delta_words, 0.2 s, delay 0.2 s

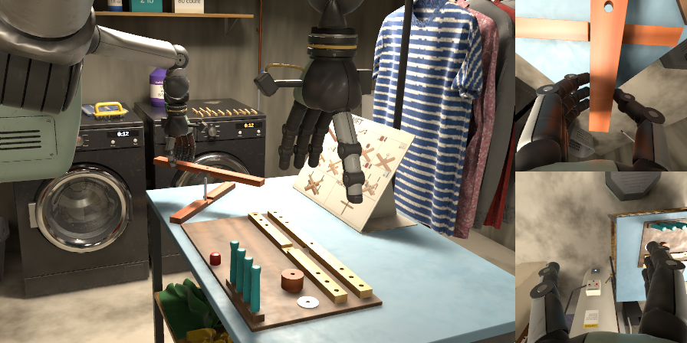R 91 201 668, 0 100 0, -37 0 93, 126, tips 0 -75 145, 23 74 147, 0 74 147, -23 74 147. L -232 452 1584, 1 100 0, -41 0 -91, 30, tips 0 25 144, 23 -23 147, 0 -22 147, -23 -22 146. Base. Camera 580, 1 29 96, 100 -2 0

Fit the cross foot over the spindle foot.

R right 0 L left 9 down 12 away 21 ccw 1 close 15t500474490i500515495m500514496r500515495 B500500500
